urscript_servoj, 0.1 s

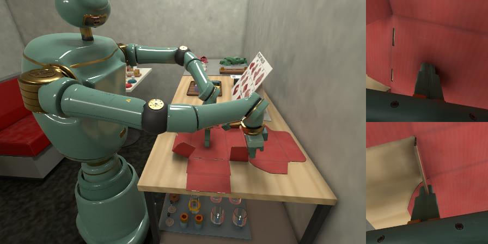R joints 89 8 -75 37 103 -91 53, 698 -111 842, 15 16 -97, -4 99 16, 0. L joints 101 15 -111 82 120 -56 73, 534 -25 816, 0 -41 -91, 3 91 -41, 0. Torso joints 247. Base. Camera 537 -688 1300, -13 86 -50, 99 13 -4
servoj([1.5532, 0.1375, -1.3006, 0.6534, 1.7907, -1.5807, 0.9192]) # right
rq_move(255) # right
servoj([1.7544, 0.2588, -1.9308, 1.4243, 2.0881, -0.9729, 1.2689]) # left
rq_move(255) # left
set_torso([0.247])
set_base([0.000, 0.000, 0.0000])

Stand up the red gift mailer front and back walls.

servoj([1.5474, 0.1877, -1.3082, 0.7722, 1.7873, -1.5900, 0.9822]) # right
servoj([1.7432, 0.2522, -1.9351, 1.4156, 2.0856, -0.9716, 1.2642]) # left
rq_move(243) # left
set_base([0.000, 0.000, 0.0001])
